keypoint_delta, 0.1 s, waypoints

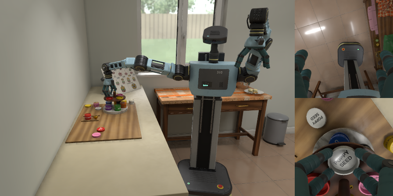R -302 473 1621, 2 100 0, 62 -1 79, 33, tips 19 -25 130, 19 25 131, -19 23 131, -19 -24 131. L 500 151 1011, 0 100 0, -99 0 16, 112, tips 19 66 131, 19 -66 131, -19 -66 131, -19 66 131. Base. Camera 605, 0 30 95, 100 0 0

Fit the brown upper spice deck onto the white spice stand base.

R499506501510500511492500487t499519493i501469483m502470483r502530483 L500500500500500499500500499 B500500500
